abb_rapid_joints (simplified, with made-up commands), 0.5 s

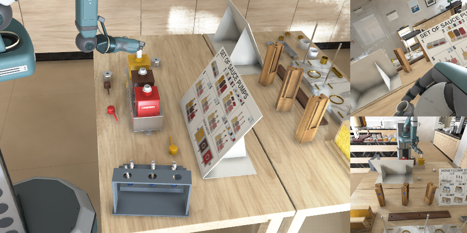R joints -1 47 138 -77 76, 559 42 1017, 70 59 -39, 64 -77 -2, 6, tips 16 32 124, 17 61 126, 7 45 63. Torso joints 759. Base. Camera 24 -1144 1723, 41 65 -64, 88 -48 7
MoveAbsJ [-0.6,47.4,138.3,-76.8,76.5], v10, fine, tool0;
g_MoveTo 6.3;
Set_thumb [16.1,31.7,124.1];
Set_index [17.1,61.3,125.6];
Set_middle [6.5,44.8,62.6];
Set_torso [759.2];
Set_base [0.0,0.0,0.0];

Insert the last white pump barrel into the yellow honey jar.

MoveAbsJ [-0.6,57.6,133.2,-82.0,76.5], v150, fine, tool0;
g_MoveTo 0.0;
Set_thumb [18.6,53.8,116.1];
Set_index [19.4,39.9,117.2];
Set_middle [6.5,44.9,63.4];
